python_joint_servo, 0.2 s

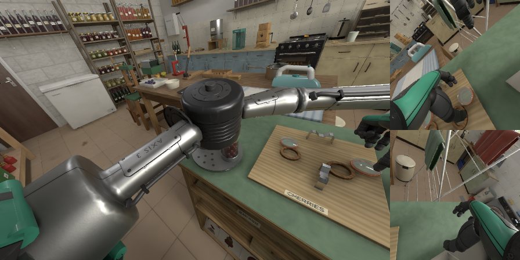R joints 132 45 -107 76 -108 89 -105, 663 -340 187, -1 -1 -100, 68 -74 0, 70, tips 15 4 124, 24 89 125, 6 89 125, -10 40 66, -21 39 60. L joints 112 -10 -93 59 66 -73 65, 610 -181 75, -1 1 -100, -99 15 1, 70, tips 15 -4 124, 24 -89 125, 6 -89 125, -10 -40 66, -21 -39 60. Torso joints 147. Base. Camera 192 50 380, 64 50 -58, 53 -83 -14
right.servo_j([2.311, 0.784, -1.864, 1.333, -1.888, 1.556, -1.837])
right.gripper.move(0.070)
right.move_thumb(0.015, 0.004, 0.124)
right.move_index(0.024, 0.089, 0.125)
right.move_middle(0.006, 0.089, 0.125)
right.move_ring(-0.010, 0.040, 0.066)
right.move_little(-0.021, 0.039, 0.060)
left.servo_j([1.962, -0.168, -1.632, 1.032, 1.159, -1.271, 1.137])
left.gripper.move(0.070)
left.move_thumb(0.015, -0.004, 0.124)
left.move_index(0.024, -0.089, 0.125)
left.move_middle(0.006, -0.089, 0.125)
left.move_ring(-0.010, -0.040, 0.066)
left.move_little(-0.021, -0.039, 0.060)
torso.move(0.147)
base.move(0.000, 0.000, 0.000)

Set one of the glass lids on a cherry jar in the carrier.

right.servo_j([2.311, 0.783, -1.864, 1.332, -1.887, 1.556, -1.837])
right.move_thumb(0.015, 0.005, 0.124)
left.servo_j([1.951, -0.192, -1.632, 0.996, 1.150, -1.254, 1.133])
left.move_ring(-0.010, -0.041, 0.065)
